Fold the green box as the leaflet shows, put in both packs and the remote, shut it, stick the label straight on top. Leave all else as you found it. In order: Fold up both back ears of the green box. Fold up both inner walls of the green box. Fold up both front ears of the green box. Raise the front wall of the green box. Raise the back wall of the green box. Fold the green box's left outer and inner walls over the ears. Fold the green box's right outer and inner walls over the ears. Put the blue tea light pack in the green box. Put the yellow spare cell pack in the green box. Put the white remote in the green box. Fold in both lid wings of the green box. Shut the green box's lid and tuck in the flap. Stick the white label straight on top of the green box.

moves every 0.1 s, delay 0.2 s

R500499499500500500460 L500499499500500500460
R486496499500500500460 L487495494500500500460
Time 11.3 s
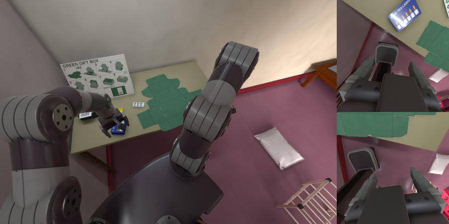C556 R563669360500600499577501564094e542555326 L434661332500600501577500563094e438554283 E461556

R466492499501500500460 L467489486499500501460
R450488499501500499500 L451484480499500501460
R445487498 L447483478499500501460
R445487499501500500460 L447483479498500502500
R446489500501500501460 L449483480
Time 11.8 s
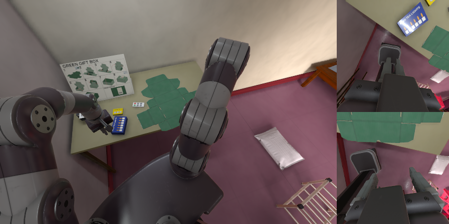C556 R547666360502600500577499564059e531550324 L418656325499600500577501563000e430550277 E461556

R447489500500500501460 L449483480498500502500
R447488500500500501479 L448483479498500502500
R446487500501500500500 L447482479
R445488499 L448483479499500503500
R446488499 L461487484
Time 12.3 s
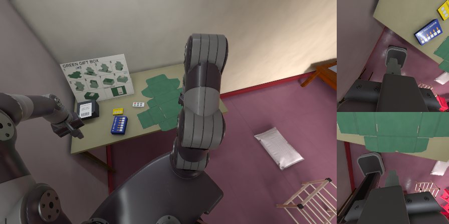C556 R519660361503600501577497564000e517546320 L391647315497600497577504563000e419547270 E461556

R446488499 L481493492
R447488500501500501500 L495497498499500501500
R447488500
R446488500 L501499499
R446488499500500500500
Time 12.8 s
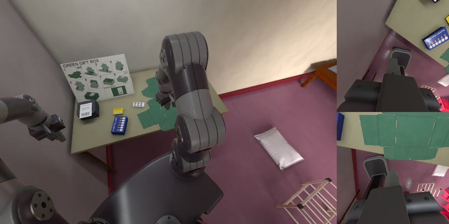C556 R492654361504600503577495564000e505544317 L381644312495600496577507563000e415546267 E461556

R446488499
R446488500
R446488500501500501500
R446488500
R446488499
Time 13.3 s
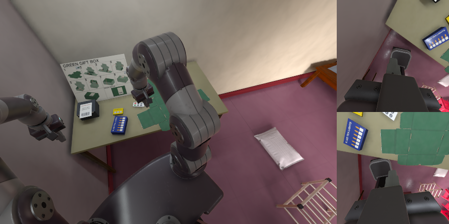C556 R465649362505600504577494563000e493546317 L381644311494600496577507563000e416546267 E461556

R446488500500500500500
R459490500
R480495499
R496498499
hold
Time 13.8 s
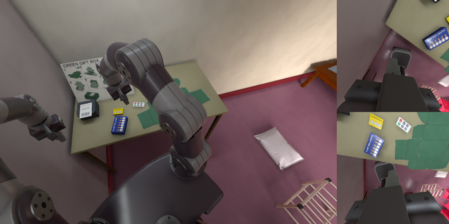C556 R444644362506600504577492563000e483550318 L382644311495600496577507563000e416546267 E461556

hold
hold
hold
B501494498
B503485495
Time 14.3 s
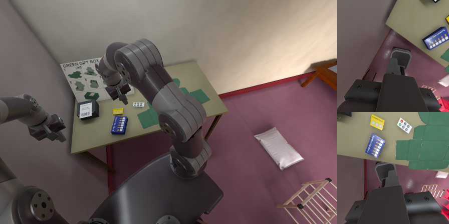C556 R443644362506600504577493563000e482550318 L381644311495600496577507563000e416546267 E461556

B506475492
B508465489
B509456487
B510448484
B512443482
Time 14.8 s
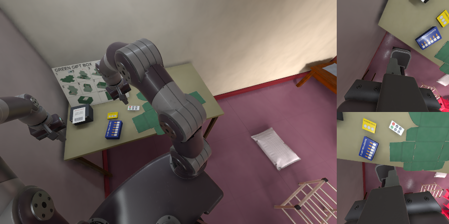C556 R444644362506600504577493563000e483550319 L382644312495600496577507563000e417547268 E461556

B513437480
B514433479
B514431478
B514429477
B514430478
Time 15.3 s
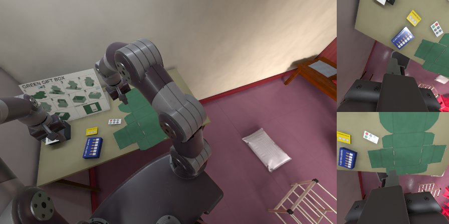C556 R444644362506600504577493563000e483550318 L381644311495600496577507563000e416546267 E461556

B514433479
B513437480
B512441481
B511449484
B509456486
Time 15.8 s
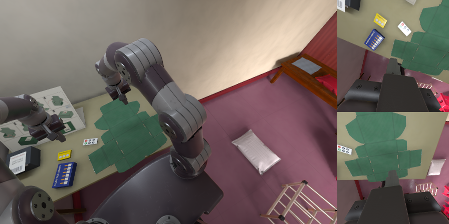C556 R443644361505600504577493563000e482550317 L381644311494600495577507563000e415546266 E461556

B507465489
B505474492
B504485495
hold
hold
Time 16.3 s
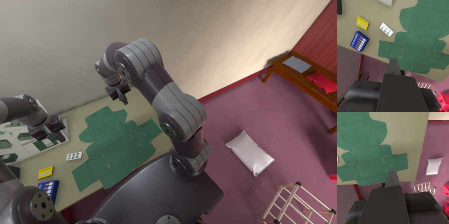C556 R443644361505600504577493563000e481550317 L381644311494600495577507563000e415546266 E461556

hold
hold
hold
hold
hold
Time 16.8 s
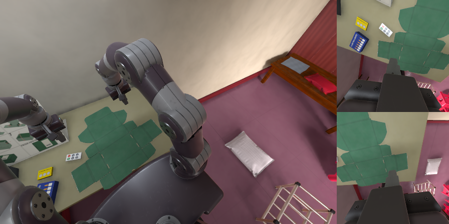C556 R443644362506600504577493563000e483550319 L381644312495600496577507563000e416546267 E461556

hold
hold
R501501499 L501501499
R501506499e499508501 L501506499e499508501
R501513499e499515501 L501513499e500515500
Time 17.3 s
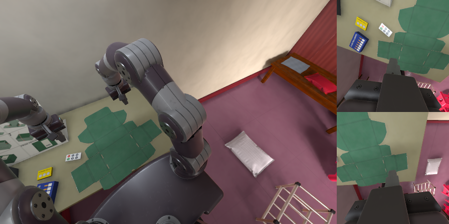C556 R443644362506600504577493563000e482550319 L381644312495600496577507563000e416546267 E461556

R501520499e499521501 L500520499e499522500
R500524499e499524501 L500524500e499524502
R500526499e498525502 L501526499e498525503
R500524500e499524501 L501524499e499523502
R501520499e500522501 L501521499e500522501
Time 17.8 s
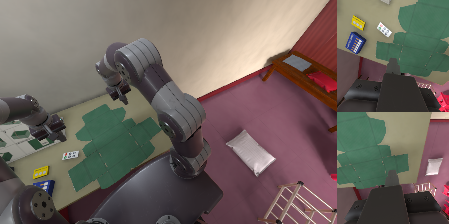C556 R443646362506600504577493563000e482550319 L381646311495600495577507563000e415547268 E461556

R501519499e500521500 L501519499e500522500
R501521499e499523501 L501521499e500523501
R501522499e499524501 L500522499e499523501
R501521500e500522501 L500521500e499522501
R500520499e500521501 L501519499e500522500
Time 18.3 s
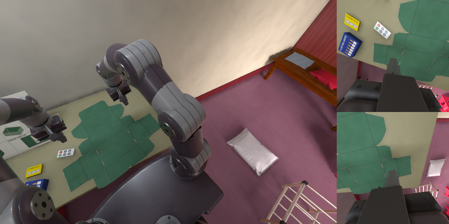C556 R443646362506600504577493563000e482551319 L381646311495600496577507563000e415547268 E461556

R501520499e500522500 L501519499e500522500
R501520499e500523500 L501521499e500523501
R501520500e500523501 L500521499e499523501
R500519499e500522500 L500519499e500522500
R500515499e501520499 L500514500e501520498
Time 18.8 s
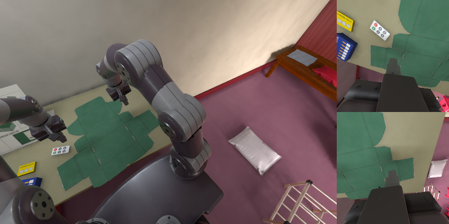C556 R443646362506600504577493563000e482550319 L381646311495600495577507563000e415547268 E461556

R501508499e501513499 L501508500e501513499
R501502499
hold
hold
hold
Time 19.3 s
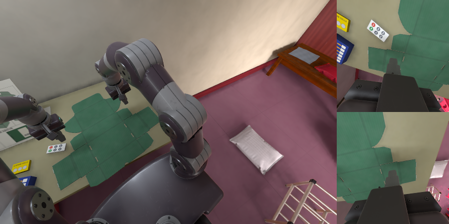C556 R443644362506600504577493563000e482550318 L381644312494600496577507563000e416546267 E461556

hold
E506499
E528498
E560495
E595493
E619491
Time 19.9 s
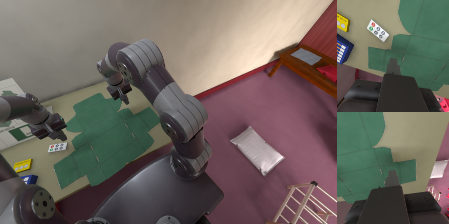C556 R450644365506600504580493559000e487550319 L386644318494600496580507559000e418546272 E464556

E628490
E619491
E593493
E557496
hold
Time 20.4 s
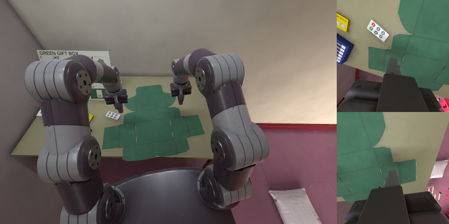C553 R532645368507600500600493504000e537551310 L452645365493600500600507504000e453547309 E497553

hold
hold
hold
hold
hold
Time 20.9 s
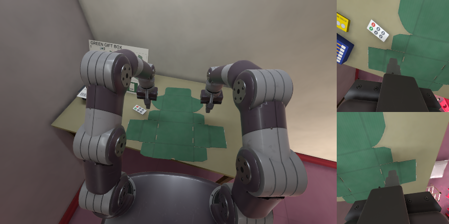C553 R551645362507600499599493490000e548551304 L472645371493600501599507490000e465547315 E506553

R504520500 L493519501500500499500
R508541501500499501500 L487538504
R512552502500499502500 L483549507500500498500
R514549502501499503500 L484547507500500497500
R511543500501499503500 L488542503500500497500
R507536500501500502500 L493534501501500498500
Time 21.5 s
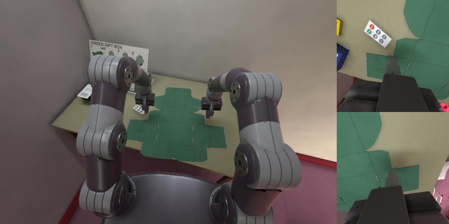C553 R556664363504600499600496491000e551560311 L466663373496600500599504490000e462556324 E506553

R504525500501500501500 L496524500501500499500
R502514499 L498514500
R500505499
R500502499
hold
